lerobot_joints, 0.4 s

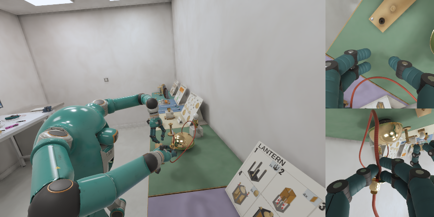R joints 76 77 -80 120 -41 4 39, 480 -75 202, 40 84 -36, -87 47 12, 1, tips 0 -10 147, 12 8 148, -12 7 147. L joints 86 55 -62 115 -92 85 120, 426 86 178, 10 -17 -98, 75 67 -4, 26, tips 0 22 145, 12 -21 147, -12 -21 147. Torso joints 473. Base. Camera 453 -738 643, 1 95 -30, 99 -5 -10
{"right_j1.pos": 76.1, "right_j2.pos": 77.2, "right_j3.pos": -80.2, "right_j4.pos": 119.7, "right_j5.pos": -40.9, "right_j6.pos": 4.2, "right_j7.pos": 39.4, "right_grip.pos": 1, "right_thumb_x.pos": 0.0, "right_thumb_y.pos": -10.5, "right_thumb_z.pos": 146.8, "right_index_x.pos": 11.5, "right_index_y.pos": 7.6, "right_index_z.pos": 147.6, "right_middle_x.pos": -11.5, "right_middle_y.pos": 7.1, "right_middle_z.pos": 147.1, "left_j1.pos": 85.6, "left_j2.pos": 55.1, "left_j3.pos": -61.6, "left_j4.pos": 115.2, "left_j5.pos": -92.4, "left_j6.pos": 85.0, "left_j7.pos": 119.9, "left_grip.pos": 20, "left_thumb_x.pos": 0.0, "left_thumb_y.pos": 21.9, "left_thumb_z.pos": 145.5, "left_index_x.pos": 11.5, "left_index_y.pos": -21.0, "left_index_z.pos": 146.5, "left_middle_x.pos": -11.5, "left_middle_y.pos": -20.8, "left_middle_z.pos": 146.6, "t1.pos": 473.2, "forward.pos": 0.0, "left.pos": 0.0, "turn_left.pos": 0.0}

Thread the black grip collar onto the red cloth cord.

{"right_j1.pos": 76.1, "right_j2.pos": 77.1, "right_j3.pos": -80.3, "right_j4.pos": 119.6, "right_j5.pos": -40.9, "right_j6.pos": 4.2, "right_j7.pos": 39.4, "right_grip.pos": 0, "right_thumb_x.pos": 0.0, "right_thumb_y.pos": -3.2, "right_thumb_z.pos": 143.8, "right_index_x.pos": 11.5, "right_index_y.pos": 0.9, "right_index_z.pos": 145.1, "right_middle_x.pos": -11.5, "right_middle_y.pos": 1.5, "right_middle_z.pos": 145.0, "left_j1.pos": 76.3, "left_j2.pos": 57.9, "left_j3.pos": -65.3, "left_j4.pos": 120.8, "left_j5.pos": -101.9, "left_j6.pos": 78.1, "left_j7.pos": 109.7, "left_grip.pos": 21, "left_thumb_x.pos": 0.0, "left_thumb_y.pos": 22.6, "left_thumb_z.pos": 145.4, "left_index_x.pos": 11.5, "left_index_y.pos": -20.6, "left_index_z.pos": 146.4, "left_middle_x.pos": -11.5, "left_middle_y.pos": -21.4, "left_middle_z.pos": 146.5, "t1.pos": 473.2, "forward.pos": 0.0, "left.pos": 0.0, "turn_left.pos": 0.0}
